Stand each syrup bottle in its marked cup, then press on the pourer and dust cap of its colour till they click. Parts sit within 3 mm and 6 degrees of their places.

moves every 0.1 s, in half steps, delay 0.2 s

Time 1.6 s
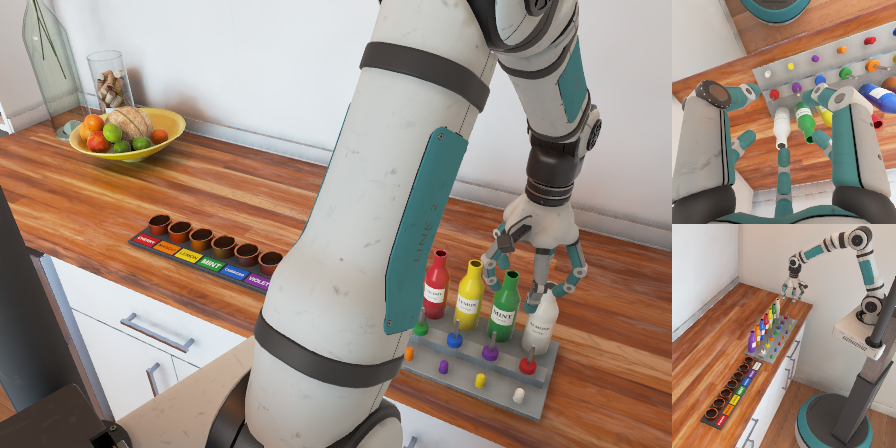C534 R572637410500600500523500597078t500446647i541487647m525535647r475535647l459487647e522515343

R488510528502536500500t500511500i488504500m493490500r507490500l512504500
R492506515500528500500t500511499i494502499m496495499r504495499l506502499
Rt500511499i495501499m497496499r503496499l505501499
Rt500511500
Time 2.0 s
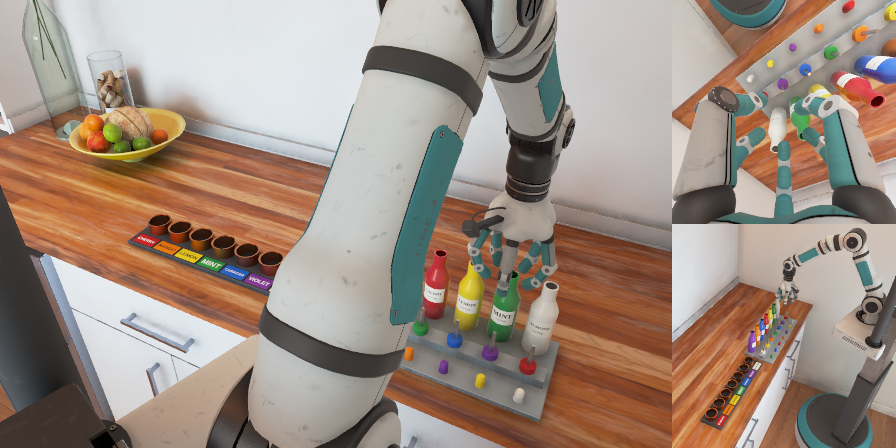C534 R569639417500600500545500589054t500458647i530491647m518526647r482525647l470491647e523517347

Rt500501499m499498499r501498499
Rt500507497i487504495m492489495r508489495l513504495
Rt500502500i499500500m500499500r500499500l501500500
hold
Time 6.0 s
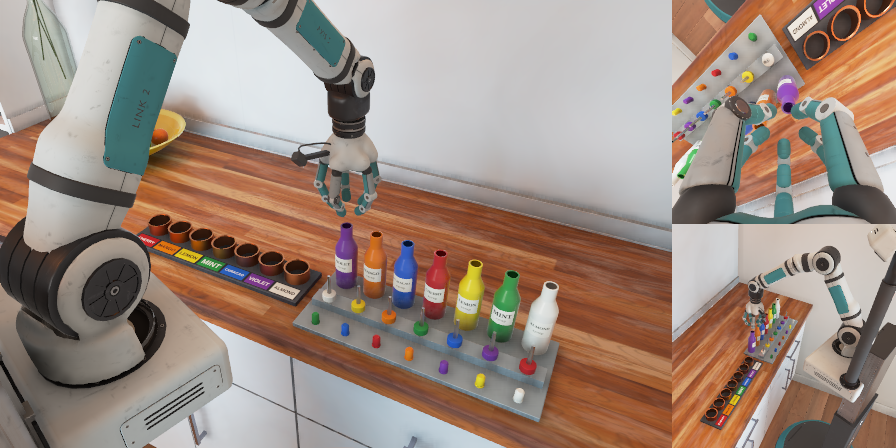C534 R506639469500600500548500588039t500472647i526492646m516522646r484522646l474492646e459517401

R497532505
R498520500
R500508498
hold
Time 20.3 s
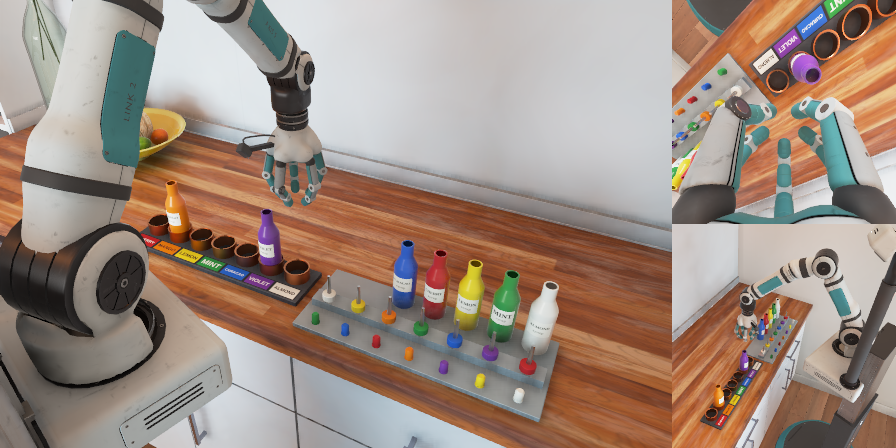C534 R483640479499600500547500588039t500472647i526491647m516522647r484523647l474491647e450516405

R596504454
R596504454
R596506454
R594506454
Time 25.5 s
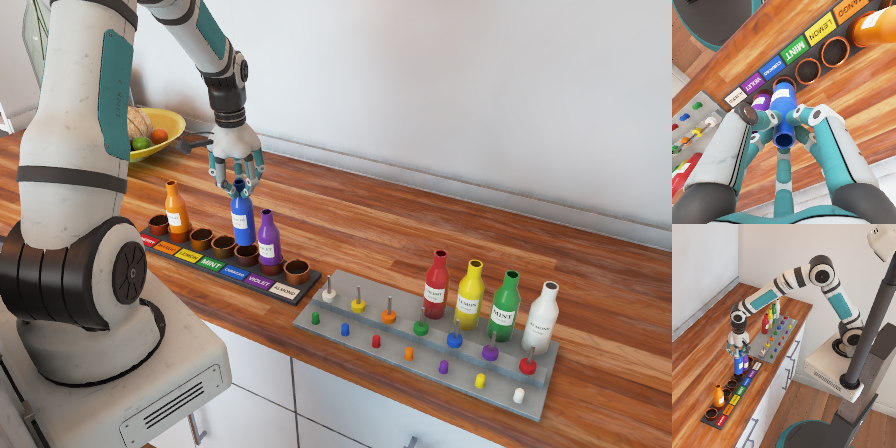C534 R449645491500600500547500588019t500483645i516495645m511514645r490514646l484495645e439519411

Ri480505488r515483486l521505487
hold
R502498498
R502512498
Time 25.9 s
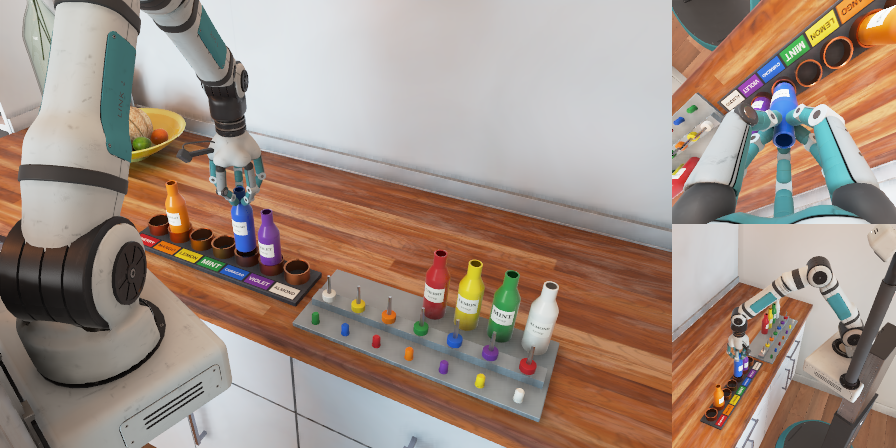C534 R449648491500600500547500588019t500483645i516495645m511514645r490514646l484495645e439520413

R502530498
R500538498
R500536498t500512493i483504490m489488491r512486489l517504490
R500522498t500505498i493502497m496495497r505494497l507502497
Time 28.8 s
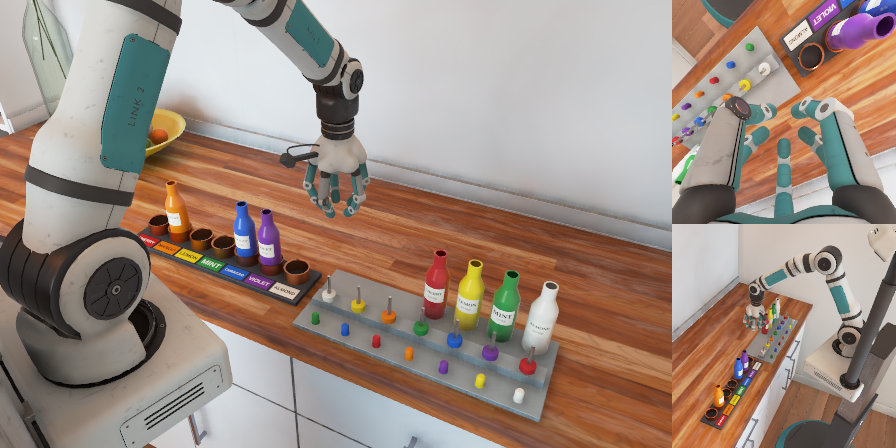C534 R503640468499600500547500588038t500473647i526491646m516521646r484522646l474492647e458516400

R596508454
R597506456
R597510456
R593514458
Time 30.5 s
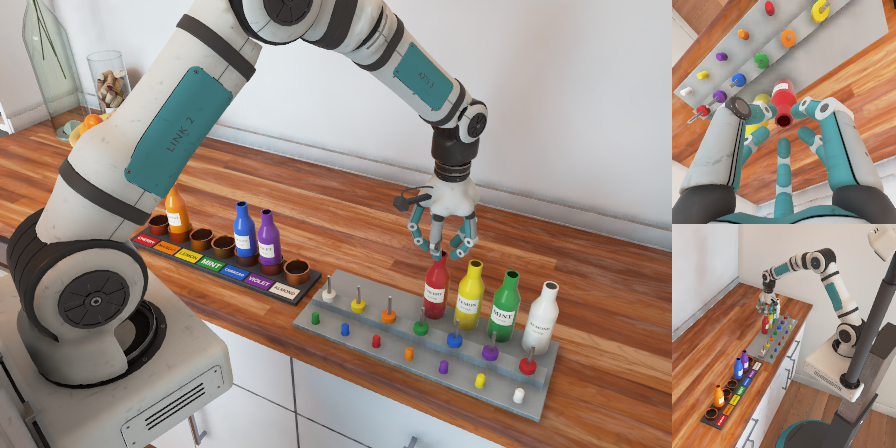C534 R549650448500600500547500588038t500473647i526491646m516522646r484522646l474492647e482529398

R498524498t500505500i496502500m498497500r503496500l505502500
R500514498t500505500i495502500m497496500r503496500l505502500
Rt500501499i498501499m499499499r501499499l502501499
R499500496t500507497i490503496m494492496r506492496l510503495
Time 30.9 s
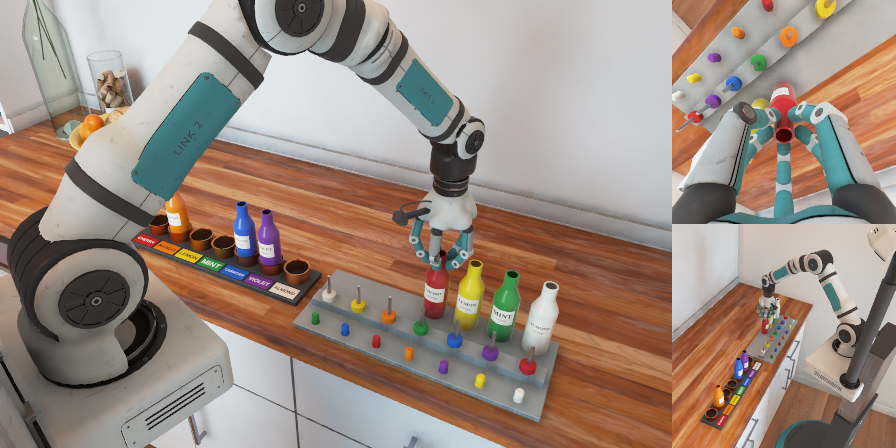C534 R549657448500600500547500588025t500480647i520493647m512517646r487517647l481494647e484532399

Rt500513493i483505490m490486490r511486490l517505489
Rt500516490i478507486m486481486r514482486l522507485
R498488498l521507486
R496464501t500515491l520506487
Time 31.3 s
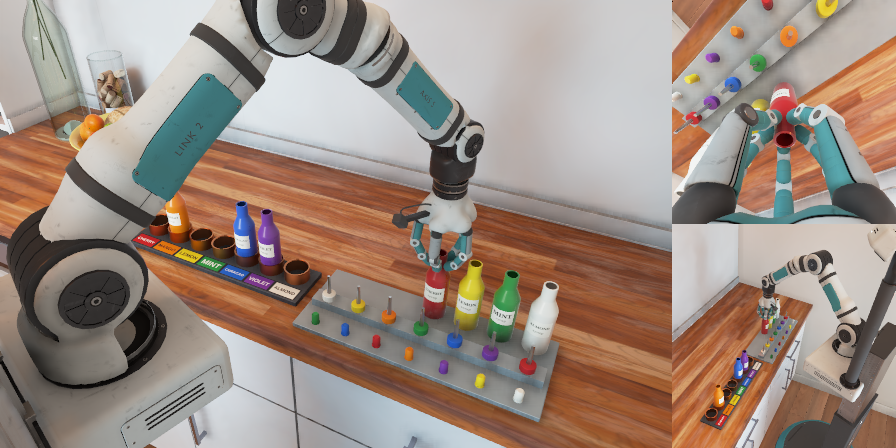C534 R549658448500600500547500588020t500482646i517495646m511515646r489514646l484495646e485532399

R486440504t500514492l519506488
R467424511
R445426522
R422440534
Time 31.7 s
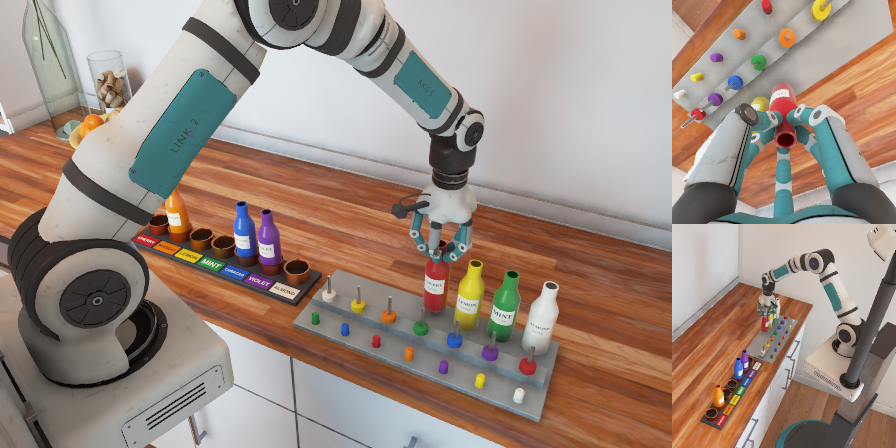C534 R548651449500600500547500588019t500483645i517495646m511515645r489514645l485495645e482528398

R409456540
R405460542
R405460542
R405462540i479505486r513485488l519507488
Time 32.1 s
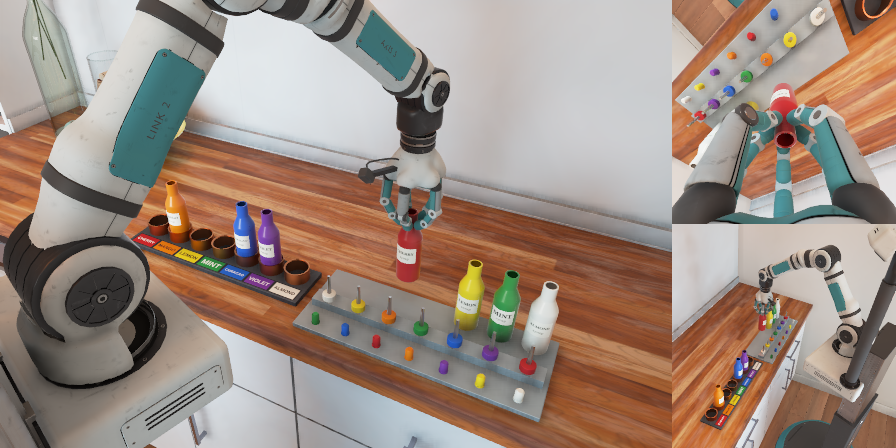C534 R532638456500600500547500588019t500483645i517495646m511515645r489513645l485495645e470520396

R405462540
R405462540
R405460540
R405460540
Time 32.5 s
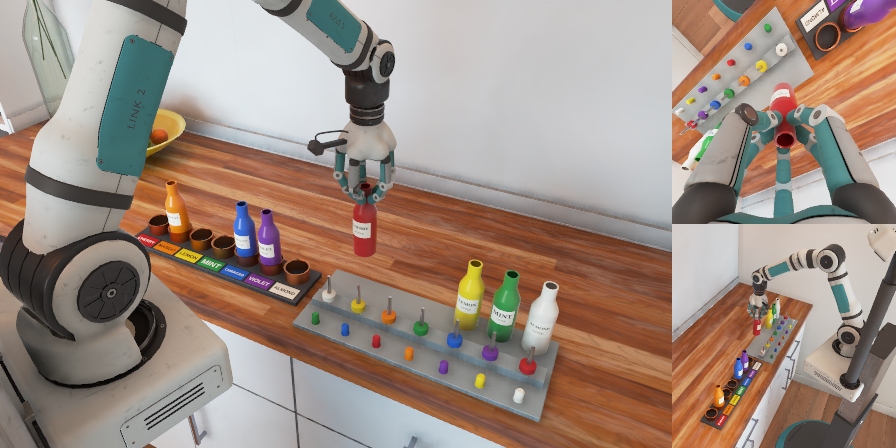C534 R509629467501600500547500588019t500483645i517495645m511515645r489514645l484495645e456513396

R407460542
R407462542
R405464540
R403468540
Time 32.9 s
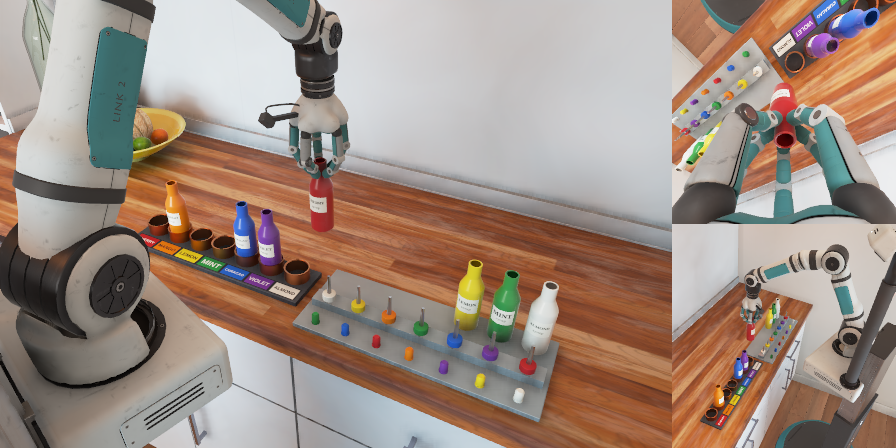C534 R490622476501600500547500588019t500483645i517495645m511515645r489514645l484495645e449511395

R403474542
R401484543i479504487r514485488l519507488
R399488543
R399490543
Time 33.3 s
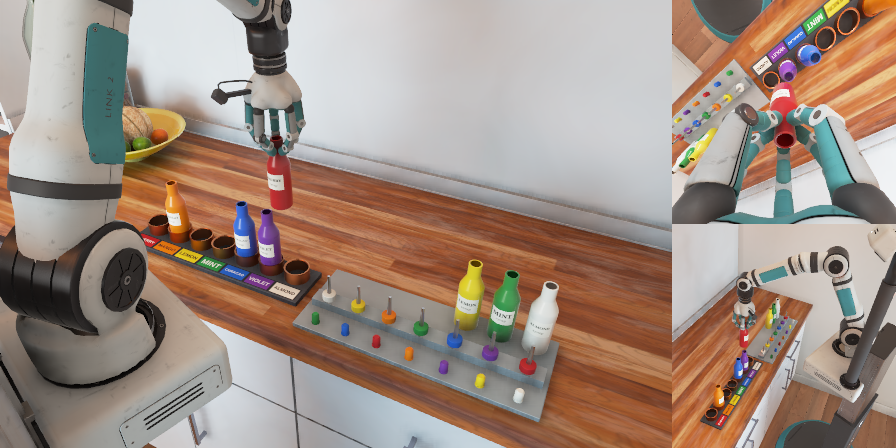C534 R469616486500600500547500588019t500483645i517495645m511515645r489514645l484495645e442511397

R401492541
R401492543
R399490543
R399492543m485483486l519505489
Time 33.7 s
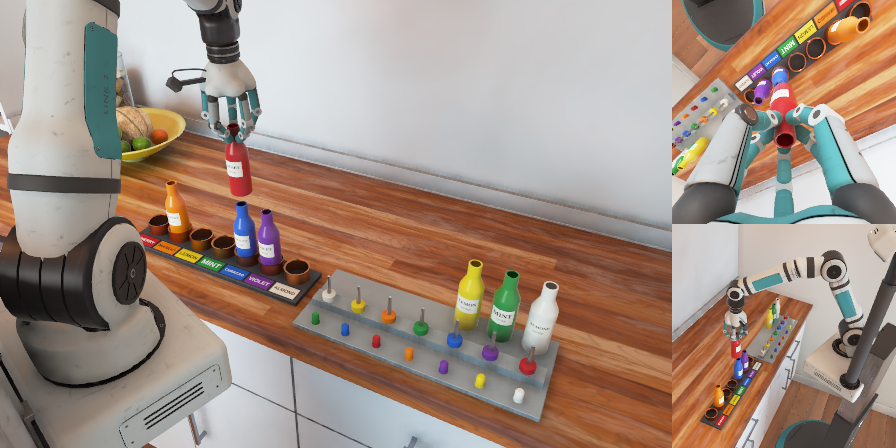C534 R447614496500600500547500588019t500483645i517494645m511514645r490514645l484496645e436513402

R401492543
R401492543i480507487l520504489
R401492541
R401494541
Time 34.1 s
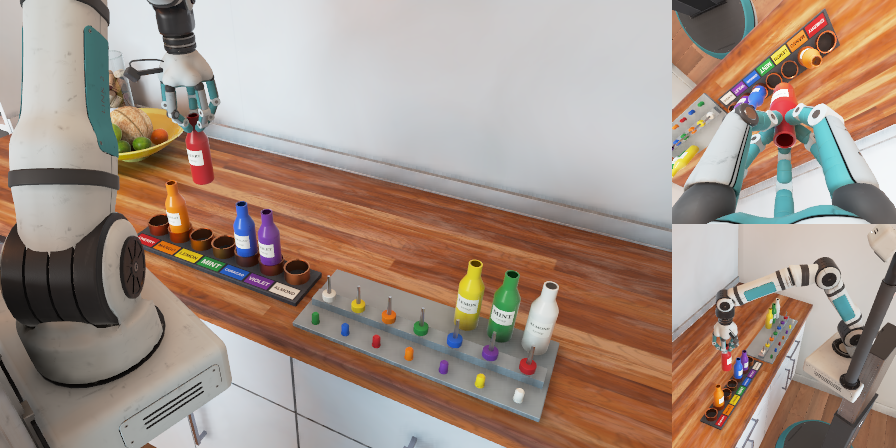C534 R425613507500600500547500588019t500483645i516494645m512514645r490515645l484496645e429518410

R407504540m484484486r512483488l520504488
R420524534
R439550525
R462578514
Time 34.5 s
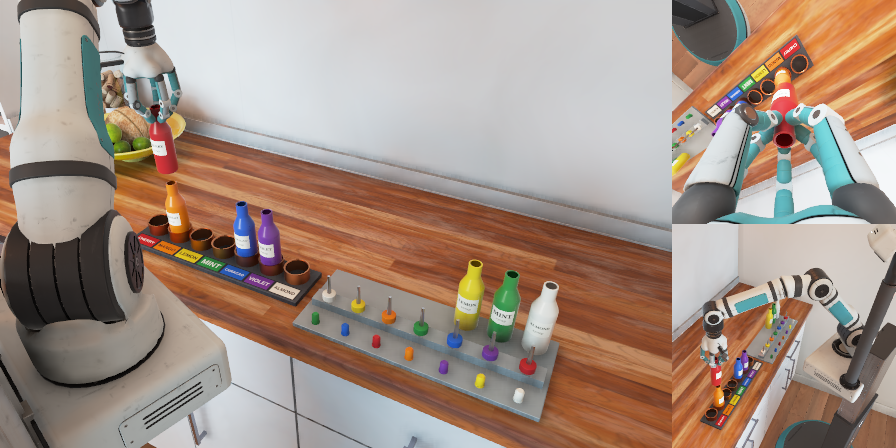C534 R401613518500600500547500588019t500483645i516494645m511514645r490514645l484495646e419528421

R477596507
R484604504m487482486r515485487l520506487
R488598502
R492580499
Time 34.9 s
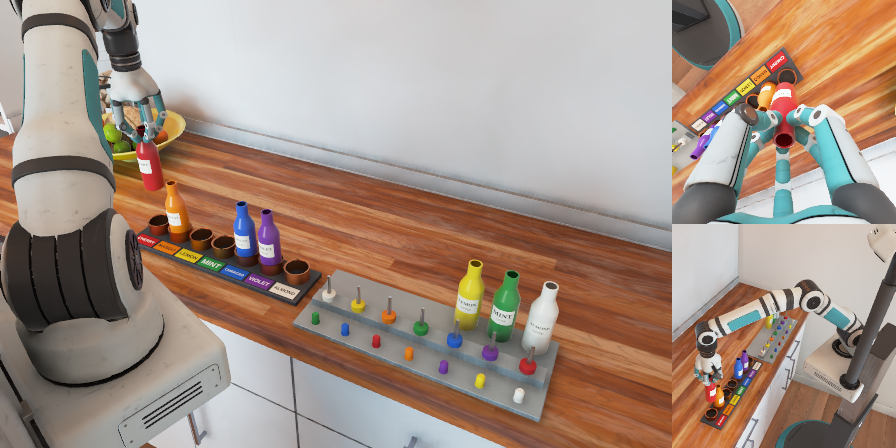C534 R392632522500600500547500588019t500483645i517496645m509515645r488513645l484494646e415537429

R496554499
R499522496i479504487l519507487
hold
hold
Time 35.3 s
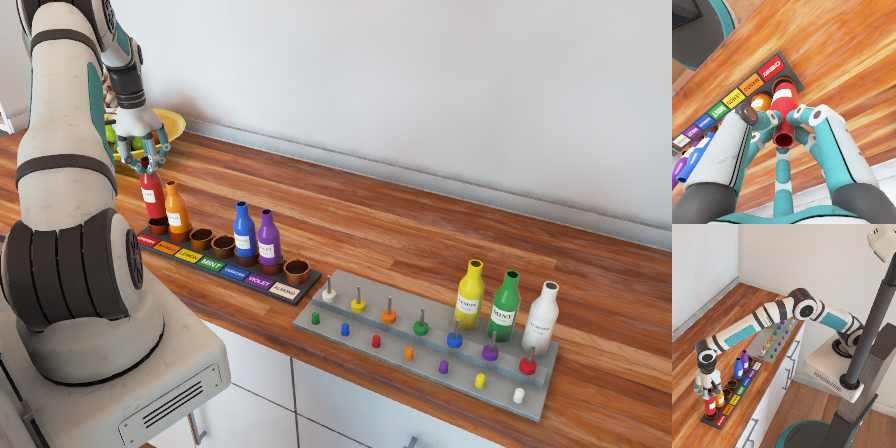C534 R391648523500600500547500588019t500483645i517496645m510515645r489513645l484494646e414542432

R500496498
R500504498
R501520496
R501534494
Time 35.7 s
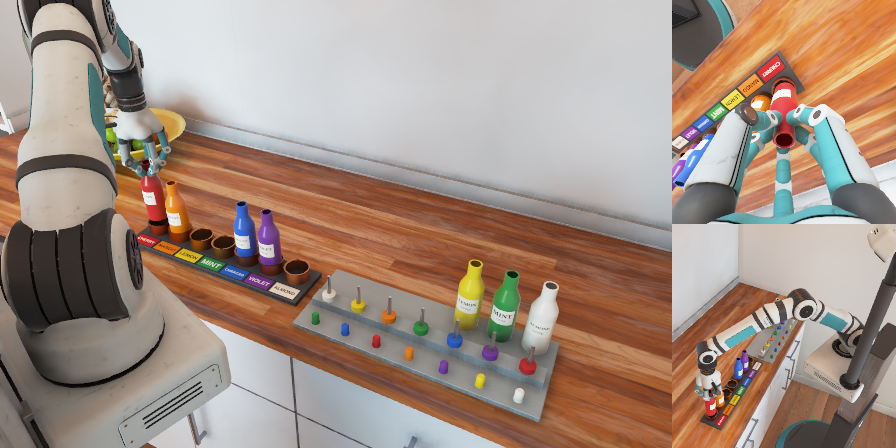C534 R391648523500600500547500588019t500483645i517495645m510515645r489513645l484495646e414542432

R501538494
R501532496t500509495i487502493m492489492r510491493l512505493
R501516496t500501499i498500499m498498499r502498499l502501499
R501504496t500499500i501500500m500501500r499500500l499500500
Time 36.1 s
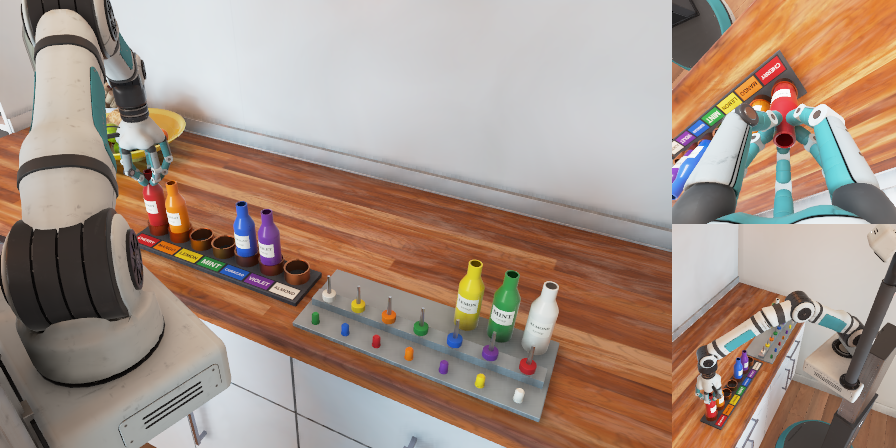C534 R391656522500600500547500588019t500483645i517495645m510515645r489514645l484495646e413546434

Rr499500500
Rt500499500m500500499r499501500l499500500
Ri500500499m500500499l499500500
Rt500496500i503499500m502503500r498503500l496499500
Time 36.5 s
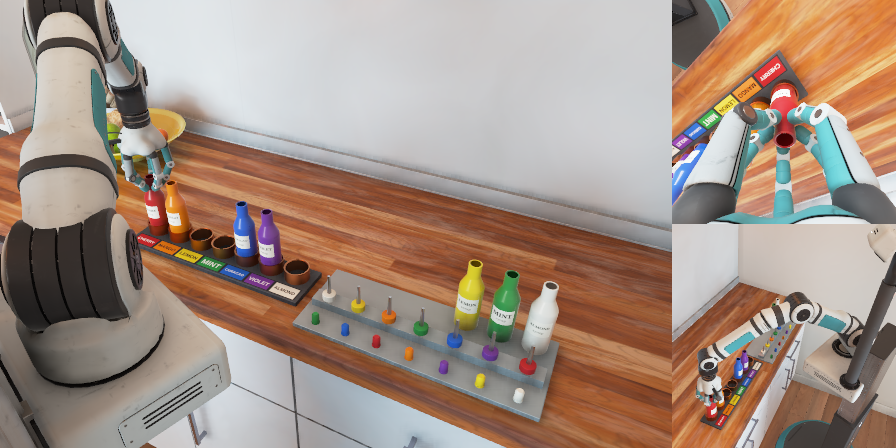C534 R391657522500600500547500588022t500481646i519495646m511516646r488515646l483494646e413546434

Rt500492500i508497500m505507501r496507500l491497500
R499492496i508497501m505507501
R499470496t500495501i505498501m503504501l495498501
R501444496r499502501
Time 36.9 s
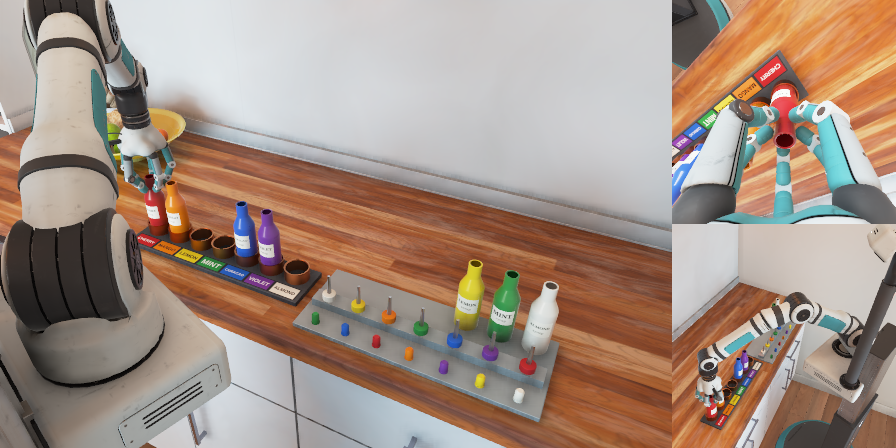C534 R391657522500600500547500588035t500474646i525493646m515521646r485520646l476492646e413546434

R505420493
R513410490
R532424483
R553450474
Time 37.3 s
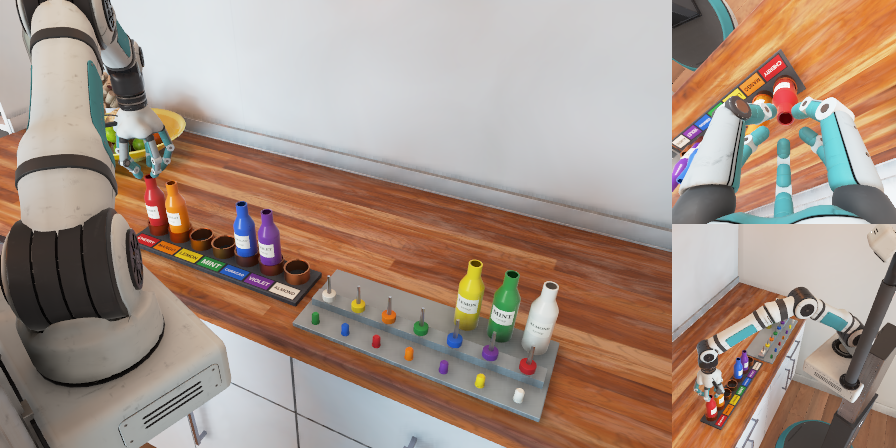C534 R392644522500600500547500588039t500472647i527492646m516523646r483522647l474491647e414541431

R575476463
R590492455
R598500451
R598502451
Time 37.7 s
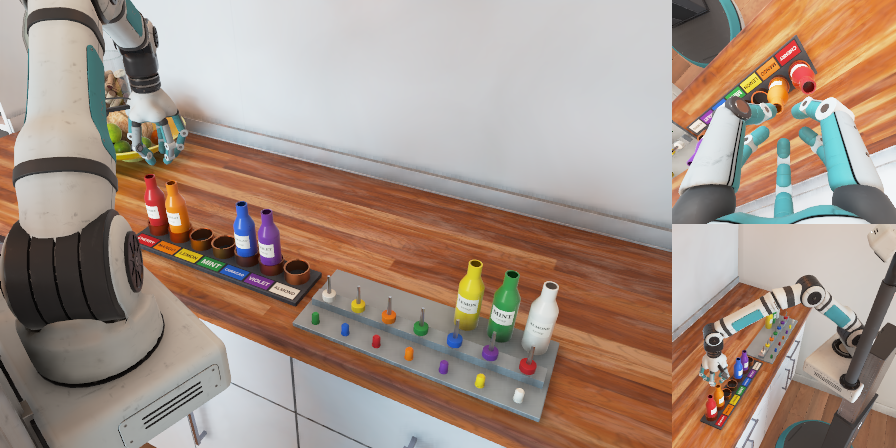C534 R405636515500600500547500588039t500472647i527492646m516523646r484522647l474491647e420531424

R596504452
R596504452
R596504452
R596502452
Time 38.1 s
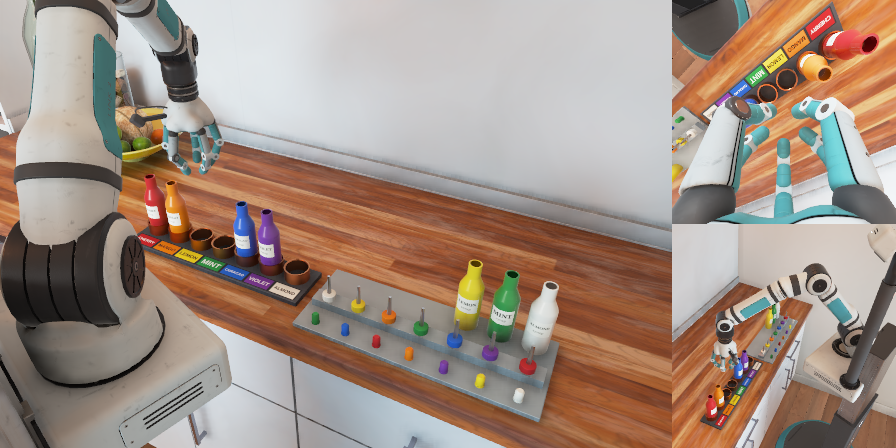C534 R429637504499600500547500588039t500472647i527492646m516523646r484522647l474491647e431522416

R598502453
R598504451
R596504452
R596502452
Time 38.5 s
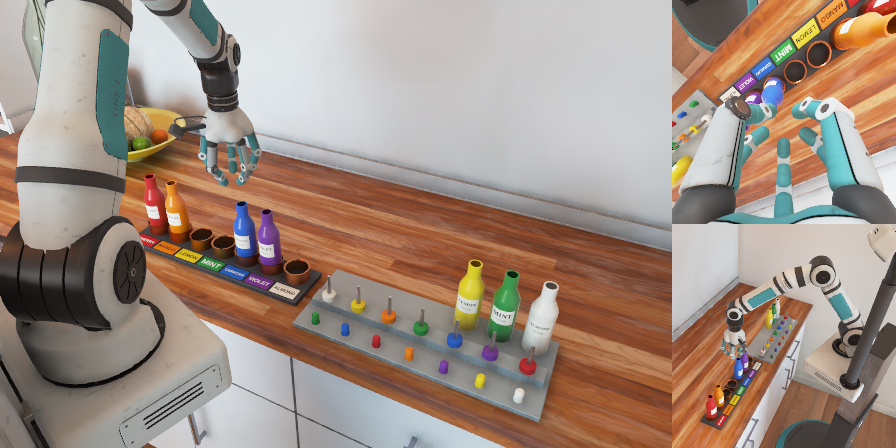C534 R448638495499600500547500588039t500472647i527492646m516523646r484522647l474491647e437519411

R596502452
R596504452
R596504452
R596504454
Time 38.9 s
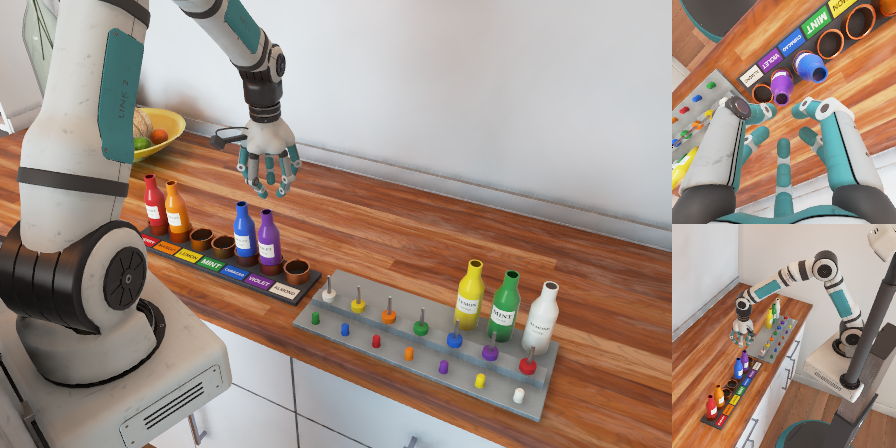C534 R470639485499600500547500588039t500472647i527492646m516523646r484522647l474491647e445516406

R596504454
R598504451
R598502451
R596502452
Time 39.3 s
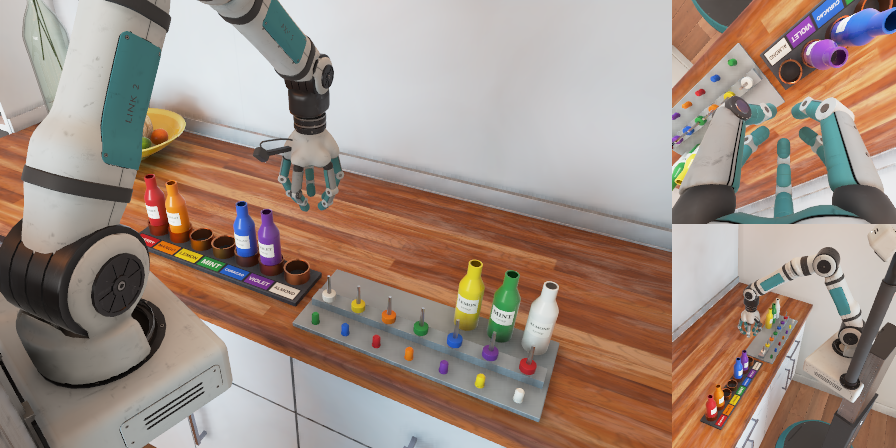C534 R491640475499600500547500588039t500472647i527492646m516523646r484522647l474491647e453516403

R596504452
R596504452
R596504452
R596502454
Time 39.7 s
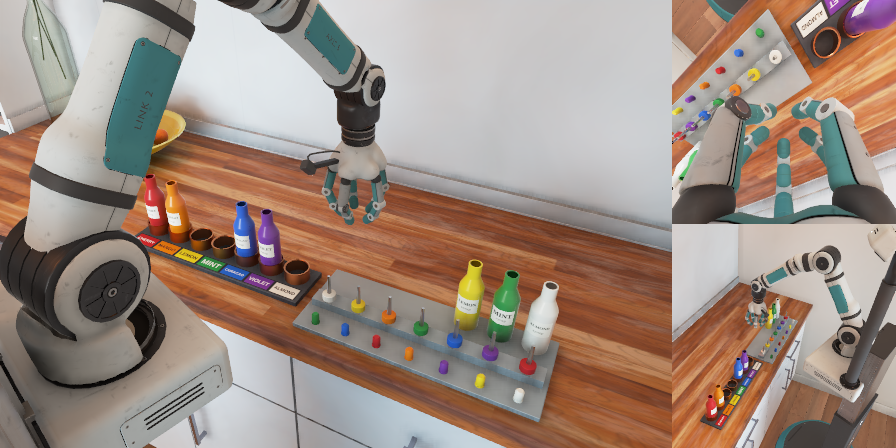C534 R512642464499600500547500588039t500472647i527492646m516523646r484522647l474491647e461517400

R596504452
R596504452
R596504452
R596504452
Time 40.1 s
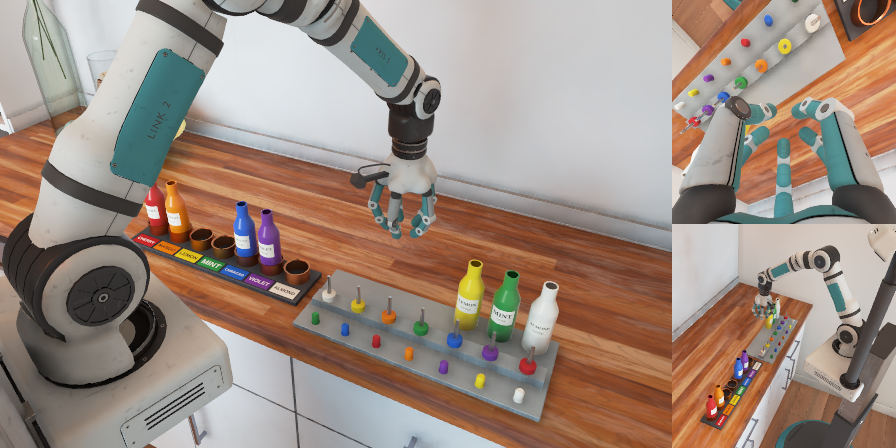C534 R534643454499600500547500588039t500472647i527492646m516523646r484522647l474491647e471521398

R594508454
R587512457
R568518466
R547520475
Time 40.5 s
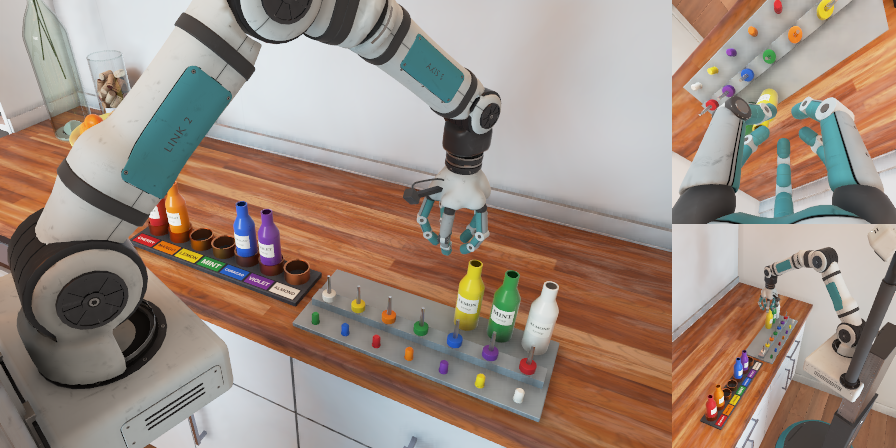C534 R555645444499600500547500588039t500472647i527492646m516523646r484522647l474491647e482527395

R522514487
hold
hold
hold
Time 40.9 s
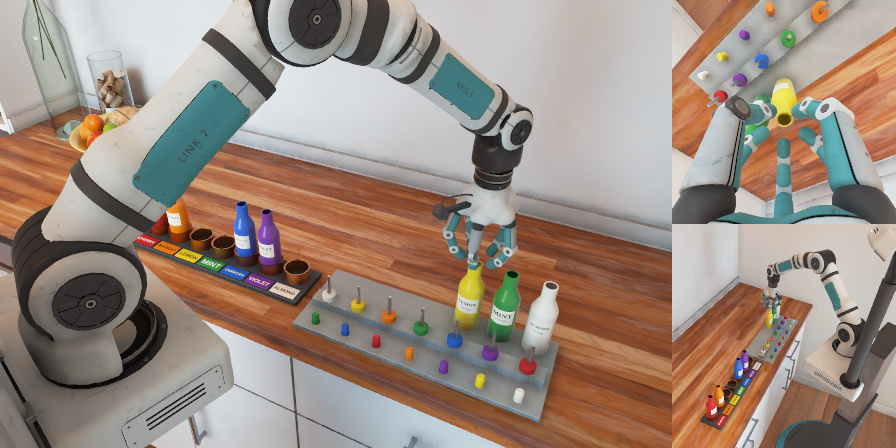C534 R564648440499600500547500588039t500472647i527492646m516523646r484522647l474491647e489533394

hold
hold
R498498500
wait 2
R500500498
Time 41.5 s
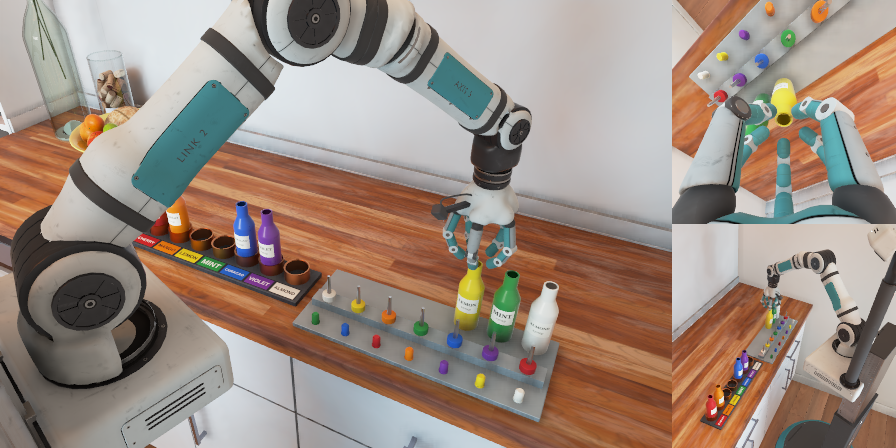C534 R563648440500600500547500588039t500472647i527492646m516523646r484522647l474491647e489533394

R499512496
R499526496t500502500i499500500m500499500r502499500l502501500
R500532498t500506500i495501500m497496500r504496500l506502500
R500532498t500509500i492502500m495493500r505493500
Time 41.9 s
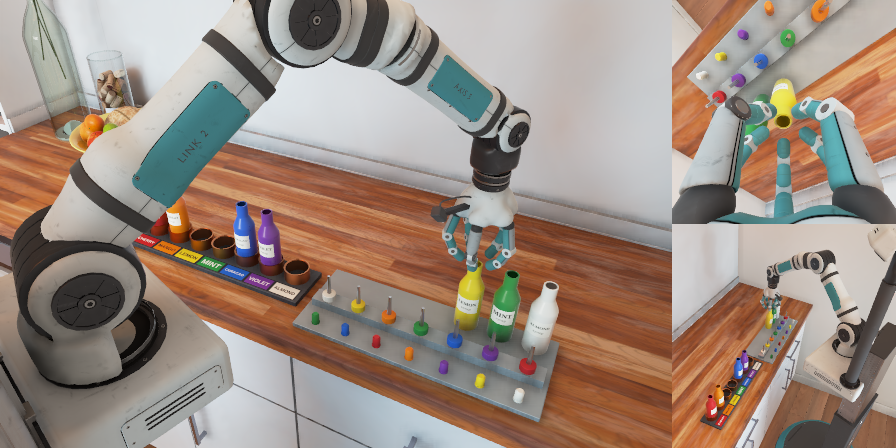C534 R563650440500600500547500588039t500472647i527492646m516523646r484522647l474491647e489533395

R498526498t500505500i490503500m494491500r503495500l506502500
R498518498t500506500i495502500m497496500r503495500l506502500
R498508498i496501500m497496500r503496500
R500502498t500506497i494502496m496495496r505494496l507502496
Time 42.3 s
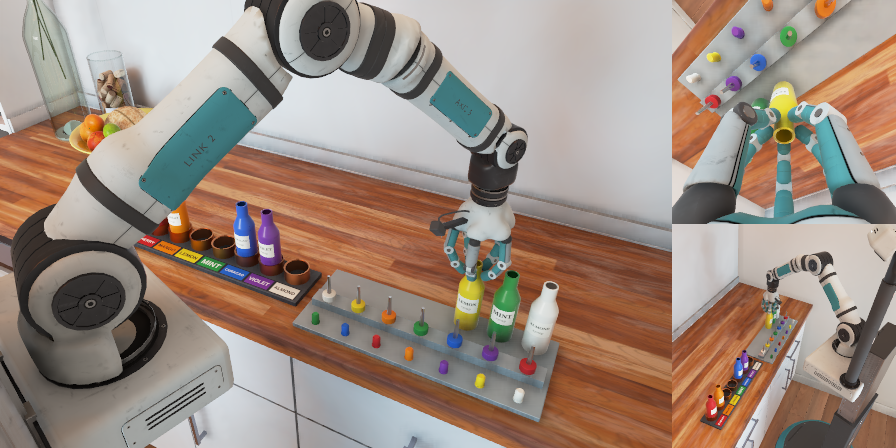C534 R563657440500600500547500588024t500480647i519494647m512516647r488517647l480493647e491536396

Rt500511493i485504491m491488491r510487490l514505490
Rt500513492i483505489m489486489r511485488l517506489
R498494498m490487490l516505490
R496472499t500515492i481506488m488484488r513483487l520506488
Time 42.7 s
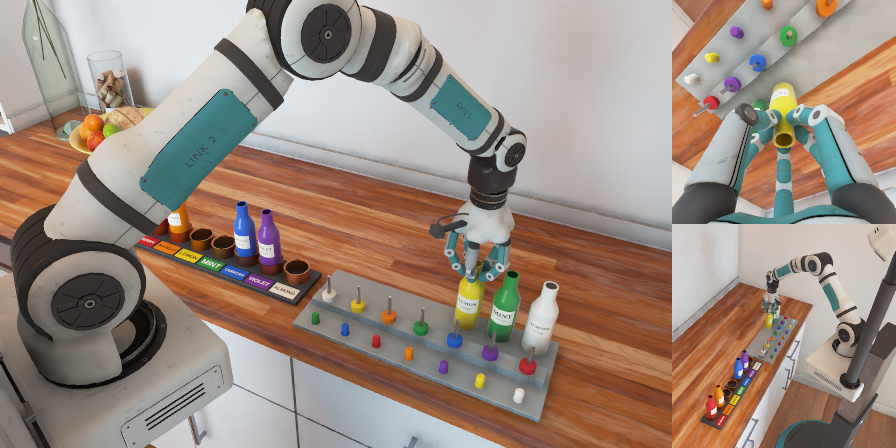C534 R563658440500600500547500588019t500482646i517495646m511514645r489514646l483495646e492537396

R492448501t500515491i480507487m487483487r513482486l521506487
R475432508
R454428517t500516491
R431440528l521505487
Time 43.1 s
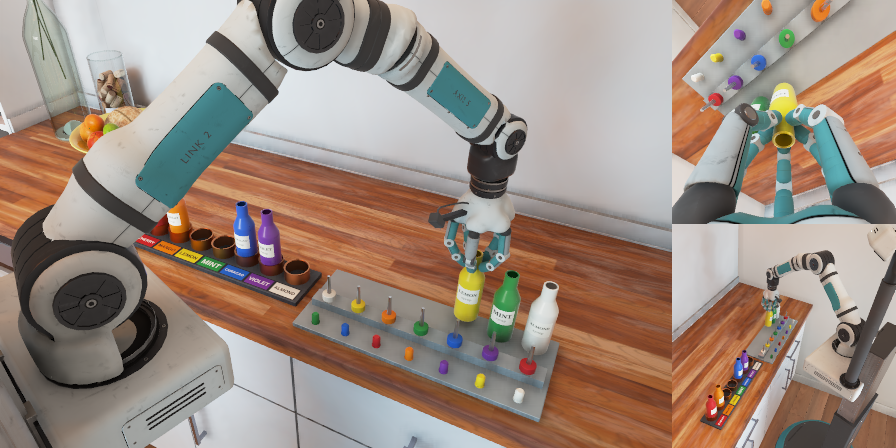C534 R562651441500600500547500588019t500482646i516495645m511513645r490514646l483495646e490534395

R414456537
R407464542
R405466542
R405468540
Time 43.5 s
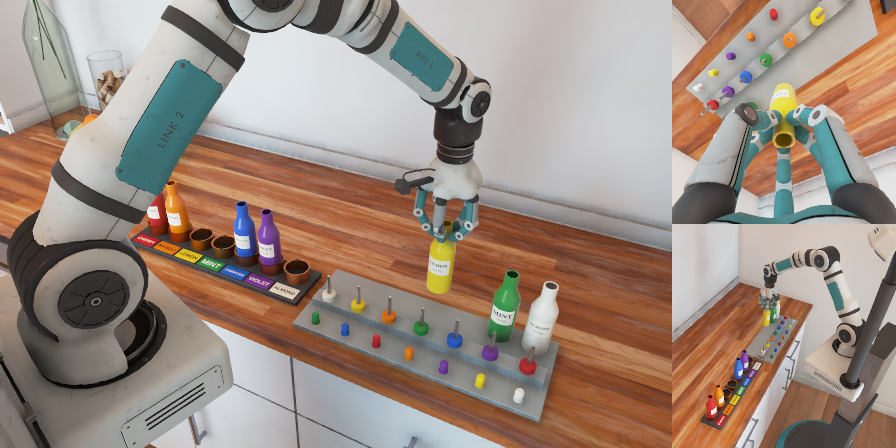C534 R546639448500600500547500588019t500483646i516495645m511513645r489514646l483495646e479524395

R405468540
R407466540
R407466540
R407468540i480506487m486484487r514483486
